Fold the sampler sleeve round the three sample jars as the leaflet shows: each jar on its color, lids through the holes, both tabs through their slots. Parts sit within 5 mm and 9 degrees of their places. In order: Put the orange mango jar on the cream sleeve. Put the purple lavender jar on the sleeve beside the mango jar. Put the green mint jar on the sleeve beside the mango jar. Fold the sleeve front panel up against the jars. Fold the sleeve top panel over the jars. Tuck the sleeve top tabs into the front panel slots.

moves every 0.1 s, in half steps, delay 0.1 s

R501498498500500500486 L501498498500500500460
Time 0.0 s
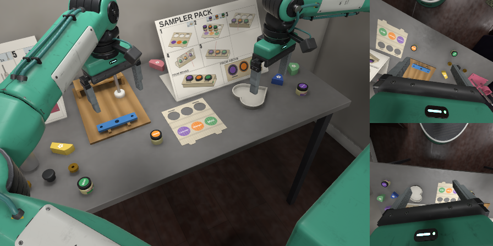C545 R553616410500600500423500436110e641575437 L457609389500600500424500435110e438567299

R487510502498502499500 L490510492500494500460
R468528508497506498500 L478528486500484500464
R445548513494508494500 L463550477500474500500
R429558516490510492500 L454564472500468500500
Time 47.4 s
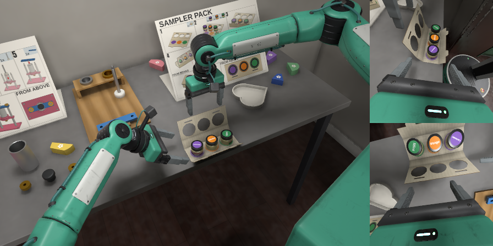C545 R511656431500600499408500460097e604592441 L491665395572562531540500408110e432627287

L507520499
L512520502
L518520505
L521518507
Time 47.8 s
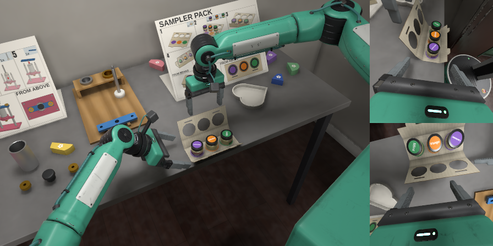C545 R511656431500600499408500460097e604592441 L492670395572562531540500408110e433630288

L523518508
L525514509
L524512506e506504517
L518508505e506502515
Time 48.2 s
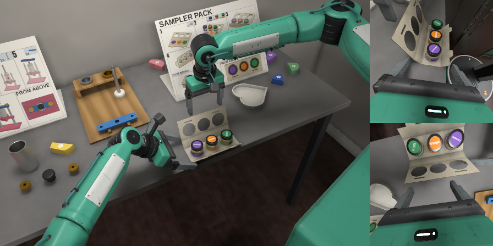C545 R511656431500600499408500460097e604592441 L497674397572562531540500408110e434631291

L511504504e506504510
L506500501e503502506
hold
hold
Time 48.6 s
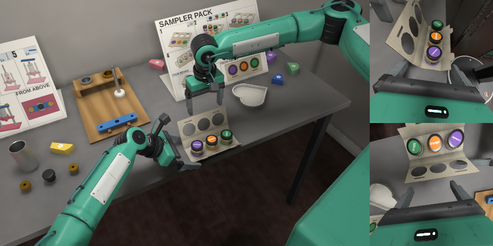C545 R511656431500600499408500460097e604591441 L499675398572562531540500408110e435631292

L501498498
L501498498500500500497
R501496498
R501492498
R502492497
R503494495 L501498498500500500496
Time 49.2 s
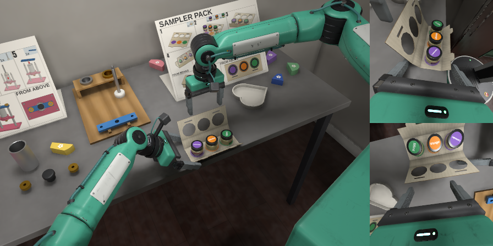C545 R511656431500600499408500460097e604591441 L499675398572562531540500408110e435631292

R503494495
R503494495 L501498498500500500497
R503496495
R504496493 L501498498500500500497
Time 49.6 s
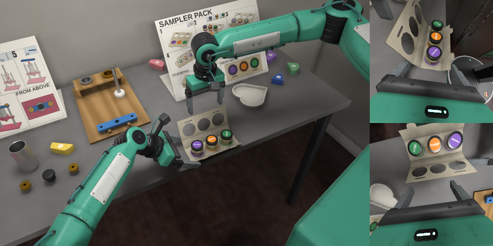C545 R512655431500600499408500460097e604591441 L499675398572562531540500408103e435631292

R504496493
R504496493 L501498498502500501497
R504496493
R504496493 L502500497500500500497
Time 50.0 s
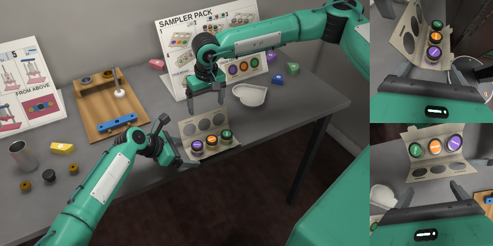C545 R512654430500600499408500460097e605591441 L499675398572562531540500408097e434631292

R504496493
R504496493 L503498499500500500497
R505496491 L503498499
R505496491 L501498498500500500497
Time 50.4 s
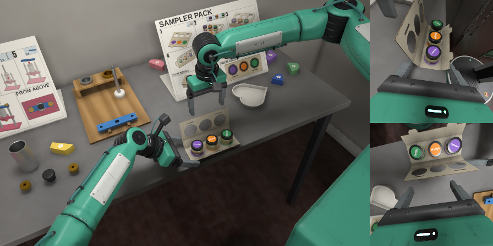C545 R513654428500600499408500460097e605590441 L499675398572562531540500408091e435631292

R503496490 L501498498
R503496490 L501498498500500500497
R505496491
R505496491 L501500498500500500497
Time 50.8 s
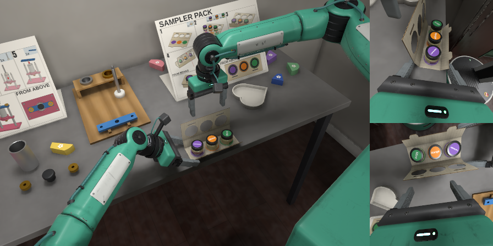C545 R513653427500600500408500460097e605590441 L499675398572562531540500408086e435631292

R505498491
R505498491 L501498498500500500497
R506496490
R504496489 L501498498502500501497
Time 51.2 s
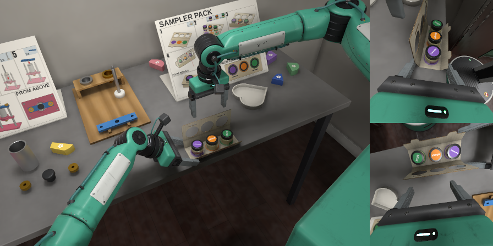C545 R514653425500600500408500460097e606590441 L499675398572562531540500408080e435631292

R504496489
R506496490 L501500498500500500497
R506496490
R505496491 L501498498500500500497
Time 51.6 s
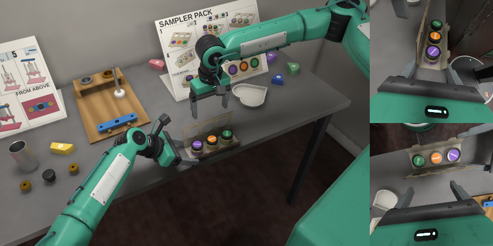C545 R515653423500600500408500460097e606590441 L499675398572562531540500408075e435631291

R503496490
R506496490 L501498498500500500497
R507498488
R507498488 L501498498500500500497
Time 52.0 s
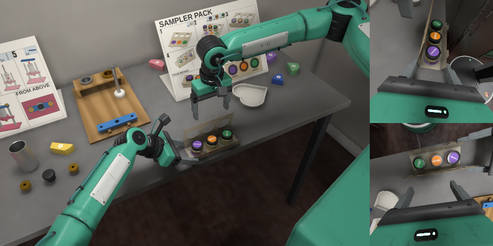C545 R516652421500600500408500460097e607589441 L499675398572561531540500408069e435631291

R504496489
R504496489 L501500498500500500497
R505496487
R507496488 L503500499500500500497
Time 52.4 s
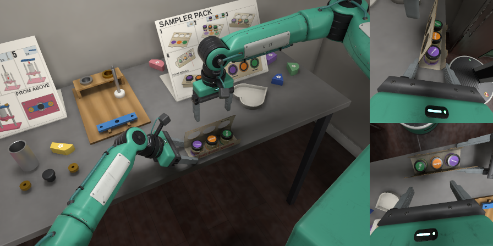C545 R517652419500600500408500460097e607589441 L499675398572561531540500408064e435632291

R507496488 L503498499
R504498489 L501498498500500500497
R502498492 L501498498
L501498498500500500497
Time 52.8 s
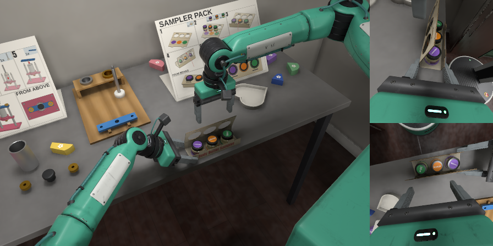C545 R518652417500600500408500460097e608589441 L499675398572561531540500408059e435632291

hold
L501498498500500500490
R505498496502500501500 L501498498502500501490
R511496484503500502500
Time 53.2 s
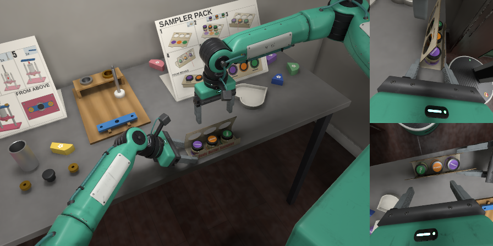C545 R518652417500600500408500460097e608589441 L499675398573561531540500408058e435632291

R513496480505502503500 L501498498500500500500
hold
hold
hold
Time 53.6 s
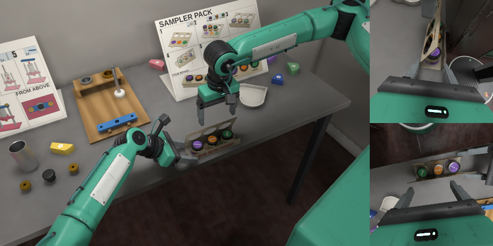C545 R519651414498600502408499461097e609588441 L499675398572561531540500408058e435632291

L501498498500500500510
L501498498500500500505
hold
hold
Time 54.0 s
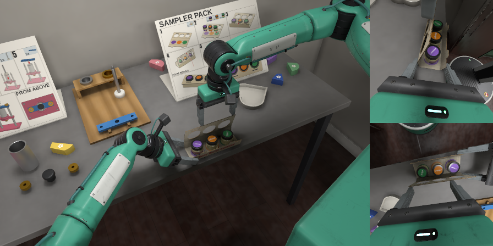C545 R519652414499600502408500461097e609589441 L499675398572561531540500408065e435632291

hold
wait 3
R503498495502500501500 L501498498500500500497
R507498488 L501498498500500500496
R511500476506500501500 L501498498500500500508
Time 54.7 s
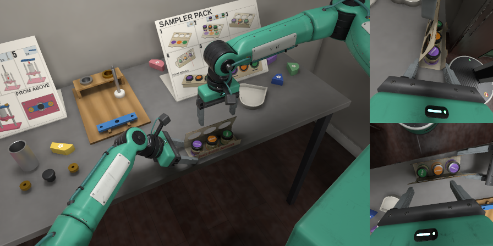C545 R519652414498600503408500461097e609588441 L499675398573561531540500408062e435632291

R514502467511500504500 L501498498500500500497
R517508461515500506500
R516514463517500507500 L501498498502500501490
R513520468517500507500
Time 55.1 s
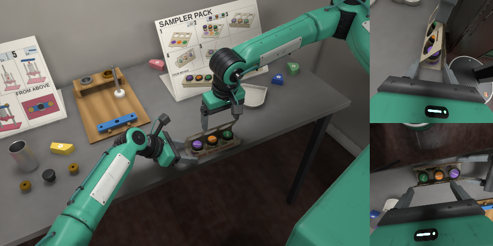C545 R522653408496599510408500461096e609588441 L499675398573561531540499408059e435632291

R512522475517500507500
R509514484 L501500498500500500500
R503504495503498502500
hold
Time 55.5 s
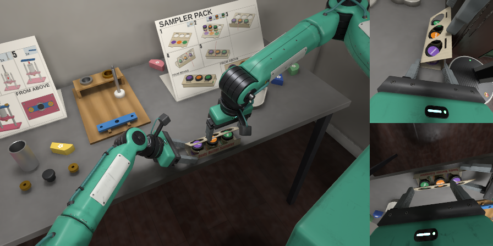C545 R524657403492597521408500461096e607588441 L499675398573561532540500408058e435632291

hold
hold
hold
R504508493505500503500 L501498498502500501510
R506516490510500506500 L503498499502500501505
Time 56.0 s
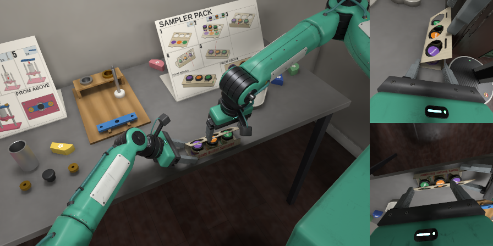C545 R524657403491597521408500460096e606588441 L499675398573561532540500408058e434632291

R507520488512500507500
R506514490513500505500
R502508492 L501498498500502500497
hold
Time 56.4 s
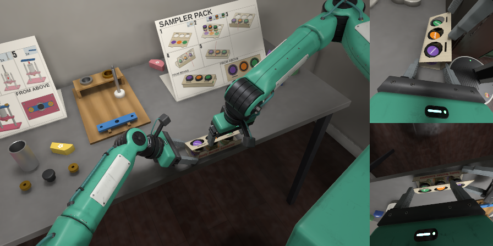C545 R525660401488595529408500461097e604589441 L499675398572561532540500408063e434632291

hold
R503498499
hold
hold
L501498498500500500503
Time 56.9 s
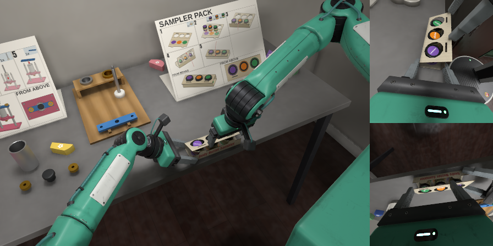C545 R525660401488595530408501460096e604589440 L499675398573561531540500408061e435632291

hold
hold
R501502498502500501500 L500498500500500500494
R502504497503500502500
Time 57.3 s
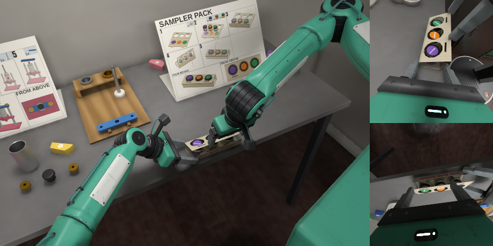C545 R525660401488595530408501460097e604589440 L499675398573561532540500408064e435632291

R502504497
R501504498
R500504500e497496498
R500504500e498496499
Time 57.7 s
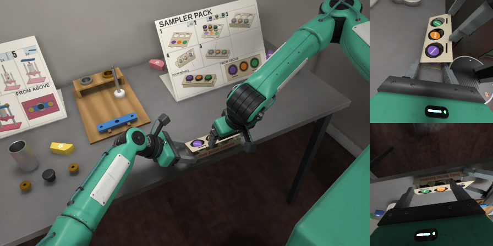C545 R525662401487594531408501460097e603589440 L499675398572561532540500408059e435632291

hold
hold
hold
R501502498
R501506498
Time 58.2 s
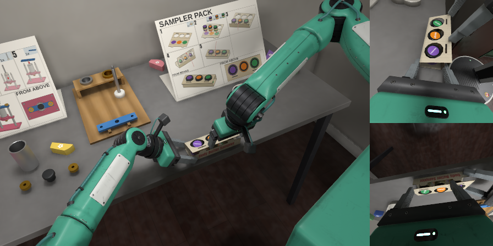C545 R525662401487594531408500460097e603589440 L499675398572561532540500408059e434632291

R501506498
R500506500
R500510500
R501512498 L504500497
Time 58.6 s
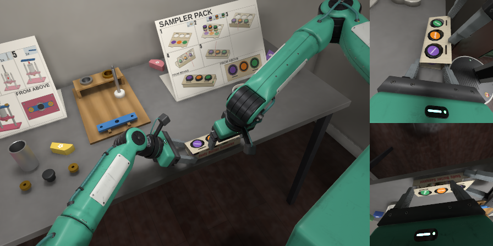C545 R525664401487594531408500460097e603590440 L499675398572561532540500408059e434632291

R501514498
R501516498
R501516498
R503514499
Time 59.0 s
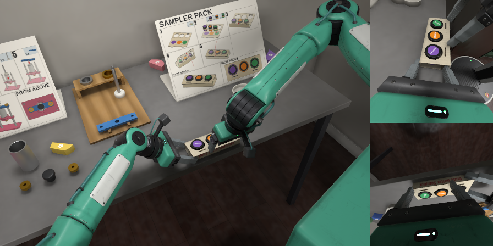C545 R525667400487594531408500460097e602592440 L499675398572561532540500408059e434632291

R503508499
hold
R500492500
R500480500
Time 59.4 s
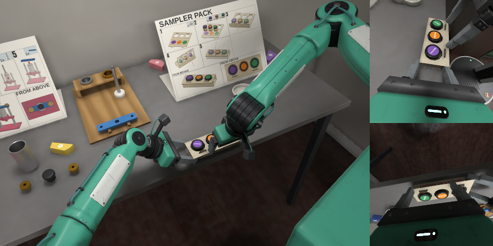C545 R525668400487594531408500460097e602592440 L499675398572561532540501408059e434632291

R500480500
hold
hold
hold
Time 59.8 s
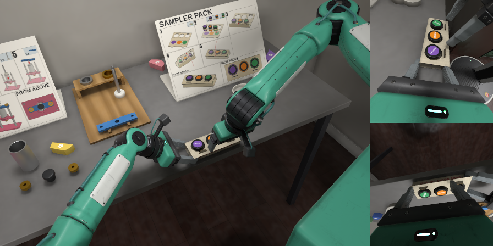C545 R525665401487594531408500460097e602591440 L499675398573561532540500408059e434632291

L501498498500500500533
hold
hold
hold
hold
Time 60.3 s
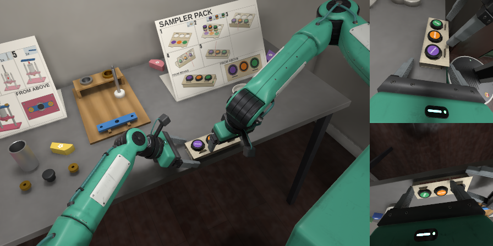C545 R525665401487594531408500460097e602591440 L499675398573561532540500408092e434632291

hold
R503488499 L490494494
R503466499 L468488484
R504446500 L453470478
R511434504 L451444477
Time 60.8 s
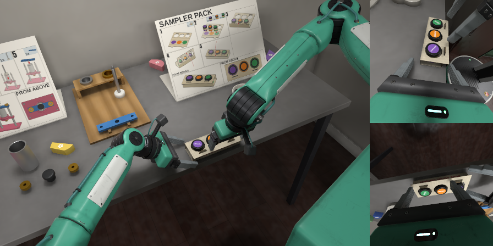C545 R526661401487594531408500460097e604588440 L495673396573561532540500408092e433631287

R519434506 L461428483
R526442510 L475428488e487460490
R528454511 L482438492
R523464508 L486448492
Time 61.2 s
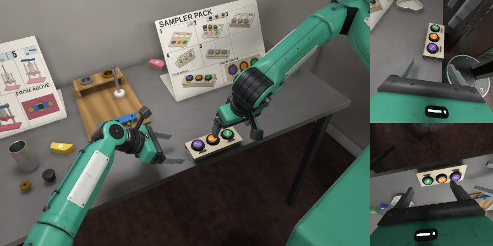C545 R530648402487594531408500460097e612582440 L487659393572561532540500408092e430623284

R516474504 L491464495
L497482496
hold
L501498498
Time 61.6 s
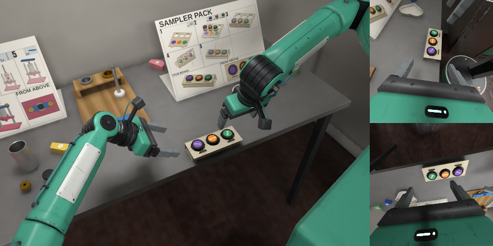C545 R532644403487594531408500460097e614580440 L485653392572561532540500408092e429621283

hold
hold
hold
hold
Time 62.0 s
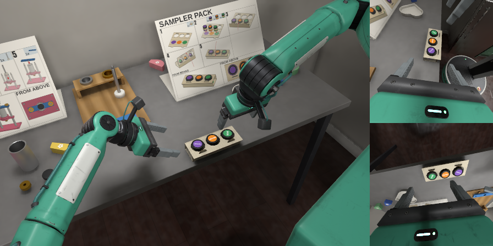C545 R532644403487594531408500460097e614580440 L485653392573561532540500408092e429621283

hold
hold
hold
hold
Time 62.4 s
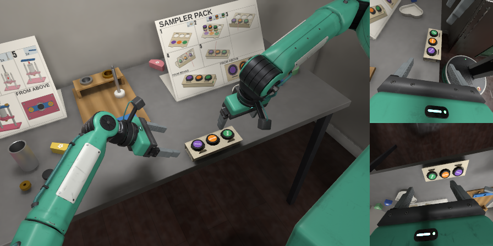C545 R532644403487594531408500460097e614580440 L485653392573561532540500408092e429621283

done
